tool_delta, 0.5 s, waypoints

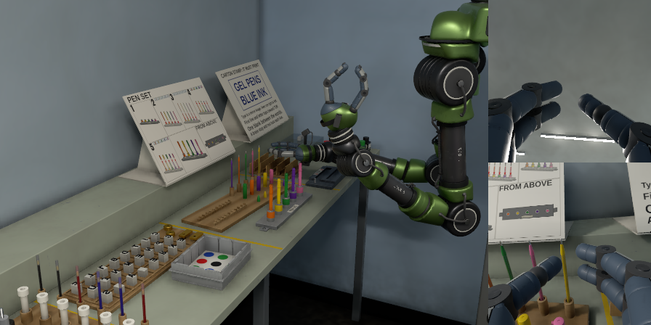R 104 561 1939, -93 -1 38, 38 0 93, 14, tips 0 -16 146, 12 15 147, -12 15 147. L 254 198 1351, 19 -98 -12, -95 -21 22, 16, tips 0 17 145, 12 -16 146, -12 -16 147. Base. Camera 1545, 0 30 95, 100 0 0

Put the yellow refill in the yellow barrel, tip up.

R483500507500499500501t500500500i500500500m500500500 L500500500499500500500t500500500i500500500m500500500 B500500500
